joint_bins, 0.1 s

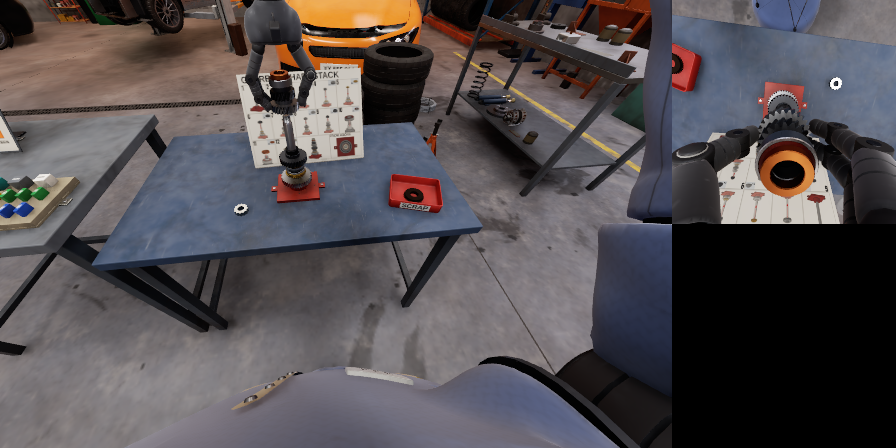R joints 134 10 -114 92 -71 43 75, 733 84 292, -1 2 -100, -10 99 2, 62, tips 0 -43 176, 15 41 178, -15 41 178. Torso joints 495. Base. Camera 133 -7 525, 63 -4 -77, -6 -100 0

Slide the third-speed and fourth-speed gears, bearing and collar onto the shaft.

128 128 128 128 128 128 128 79 128 128 128 128 128 128 128 128 128 128 128 128 128
